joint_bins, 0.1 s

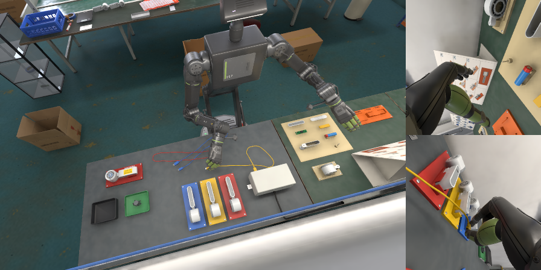R joints 10 14 -23 117 -34 -84 12, 485 -266 87, 19 -59 -78, 96 -3 26, 2, tips 16 34 125, 16 57 126, 7 45 64, -10 42 56, -22 42 51. L joints 6 48 3 120 8 -84 -9, 450 494 163, 6 73 -68, -100 9 1, 96, tips 15 12 123, 21 -106 124, 4 -106 125, -13 -107 122, -28 -104 102. Torso joints 434. Base. Camera 821 -311 1043, -49 5 -87, 23 97 -7

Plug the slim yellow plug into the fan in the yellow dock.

132 128 129 128 127 124 147 1 128 128 128 128 128 128 128 128 128 128 128 128 128 128 128 128 128 128 128 128 128 128 255 128 128 128 128 128 128 128 128 128 128 128 128 128 128 128 128 128 128 128
